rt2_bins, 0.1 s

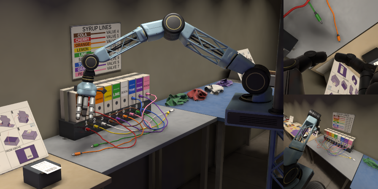R 872 322 187, 8 18 -98, -49 86 12, 16, tips 0 -21 158, 30 125 157, 0 19 160, -30 122 159. Base. Camera -78 2043 781, 34 -91 -24, -94 -35 0

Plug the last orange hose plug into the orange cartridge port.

0 129 142 115 127 127 144 228 128 128 128 128 128 128 128 128 128 128 128 128 128 128 128
